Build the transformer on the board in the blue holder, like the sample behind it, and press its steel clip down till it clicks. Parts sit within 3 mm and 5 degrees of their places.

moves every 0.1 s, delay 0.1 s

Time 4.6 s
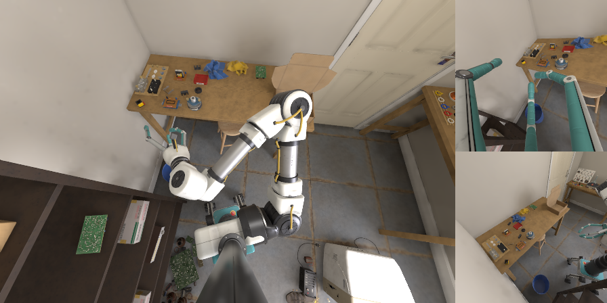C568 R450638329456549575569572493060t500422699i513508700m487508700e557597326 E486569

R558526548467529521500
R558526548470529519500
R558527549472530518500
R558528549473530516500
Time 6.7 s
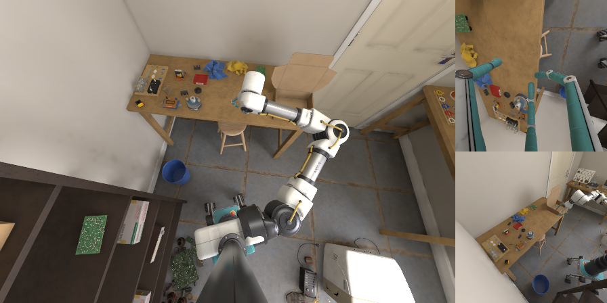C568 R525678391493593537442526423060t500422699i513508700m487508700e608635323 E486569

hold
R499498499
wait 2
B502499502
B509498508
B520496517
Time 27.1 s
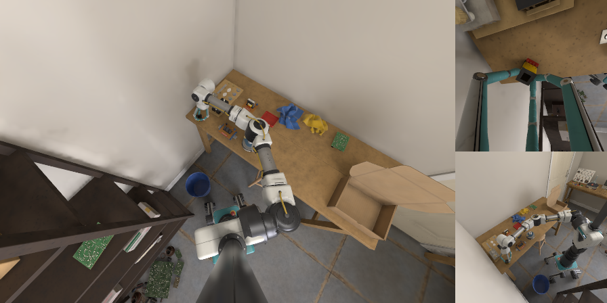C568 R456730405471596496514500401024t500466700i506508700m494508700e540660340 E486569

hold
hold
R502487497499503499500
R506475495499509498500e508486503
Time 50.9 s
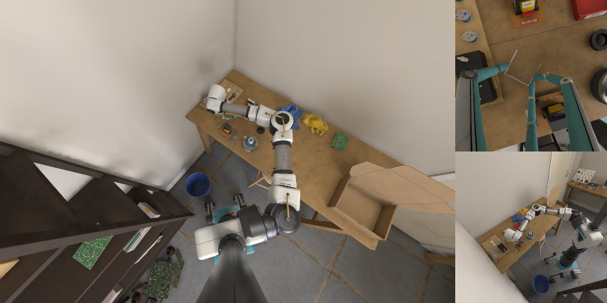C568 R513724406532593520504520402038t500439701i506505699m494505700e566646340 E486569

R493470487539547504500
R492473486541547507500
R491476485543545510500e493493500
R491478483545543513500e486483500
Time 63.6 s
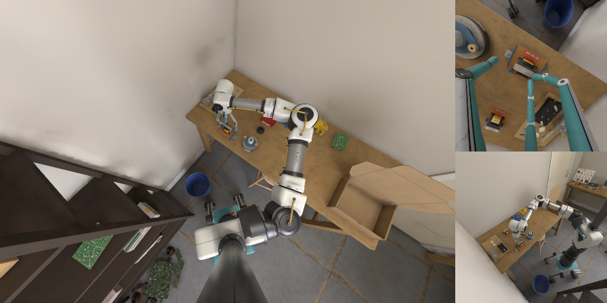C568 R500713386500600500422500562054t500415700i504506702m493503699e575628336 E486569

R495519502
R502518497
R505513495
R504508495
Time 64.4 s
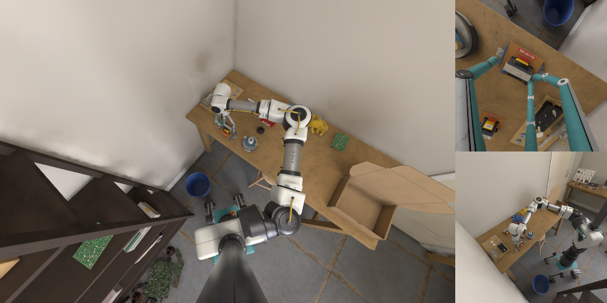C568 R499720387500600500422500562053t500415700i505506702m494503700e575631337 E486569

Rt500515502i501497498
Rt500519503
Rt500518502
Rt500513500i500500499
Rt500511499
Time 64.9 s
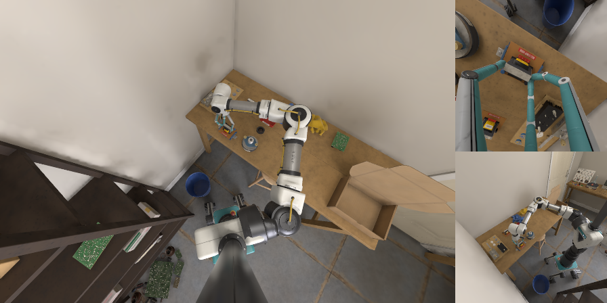C568 R499720387500600500422500562041t500433702i506503700m494503700e575631337 E486569

Rt500513499m501500500
Rt500516500
Rt500520499i499499499m502499499
Rt500520500i499497499m502498499
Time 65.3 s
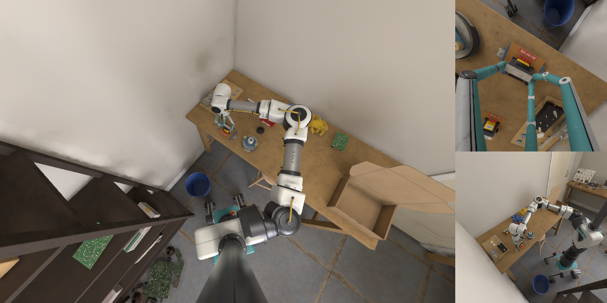C568 R499721387500600500422500562040t500436701i506504700m494504700e575632337 E486569

Ri498496499m502496499
Ri498494499m502494499
Ri497493499m502493499
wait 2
R497496501
hold
R497495501
hold
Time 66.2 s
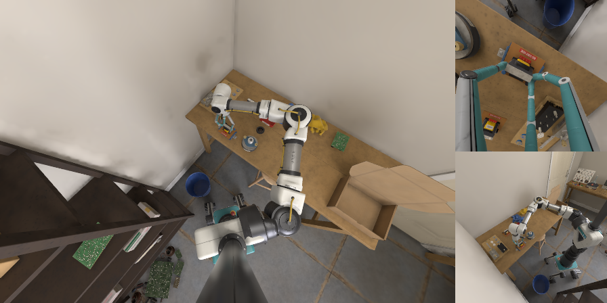C568 R499721387500600500422500562038t500437701i506504700m494504700e575631337 E486569

hold
Rt500490501i510506500m490506500
Ri509505498m491505498
Rt500489500
Rt500487499i512507500m488507500
Rt500487498i514508501m486508501
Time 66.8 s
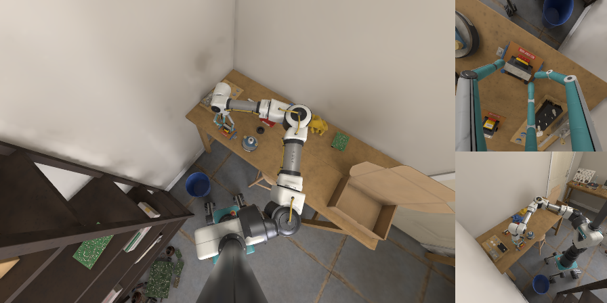C568 R499720387500600501422500562059t500425701i515508698m486509698e575631337 E486569

Rt500488498i514509501m485508501
Ri512507500m488507500
hold
Rt500499500
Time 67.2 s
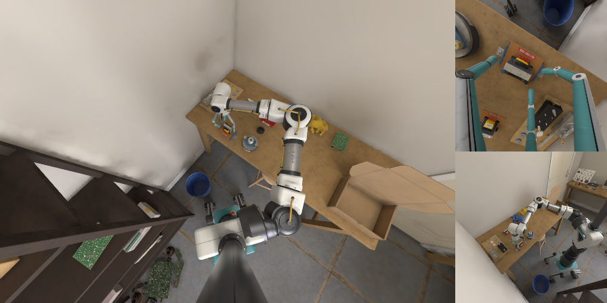C568 R499720387500600500422500562096t500411699i532519700m468518699e575631337 E486569

hold
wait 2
R500488498
R500475496501500501500
R504459485507500503500e523479489
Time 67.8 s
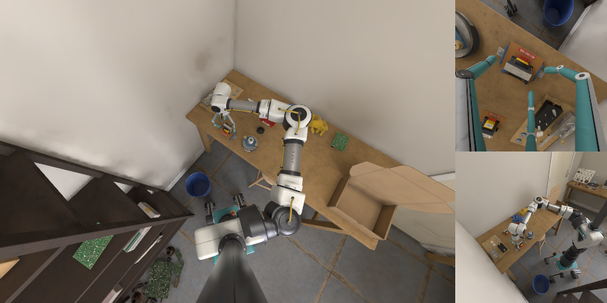C568 R499718387500600500422500562100t500411699i534520699m466520699e576630336 E486569

R509449472513500505500e542472480
R514445460519500507500
R516447454522500508500
R514457458518500507500
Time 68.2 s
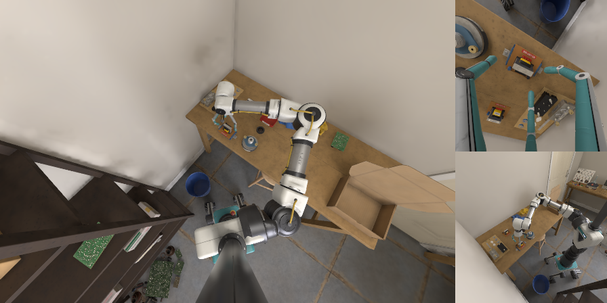C568 R502704381495599515422486561100t500411699i534520699m466520699e591622330 E486569

R510467467512499505500
R505480480506499502500
R502490490
hold
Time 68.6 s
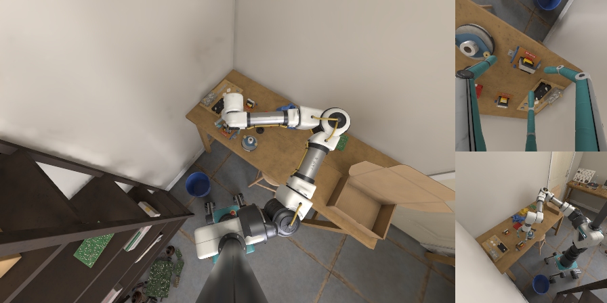C568 R504693372489595529423473558100t500411699i534520699m466520699e600620325 E486569

hold
hold
hold
hold
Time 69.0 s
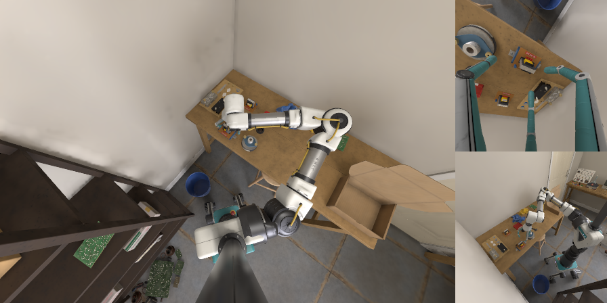C568 R505693372489595529422474557100t500411699i534520699m466520699e600620324 E486569

hold
hold
hold
hold
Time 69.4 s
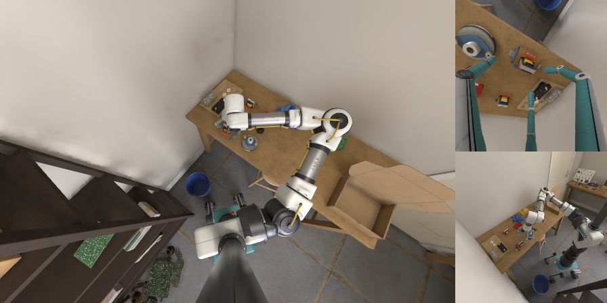C568 R505693372489595529422474557100t500411699i534520699m466520699e600620324 E486569

done
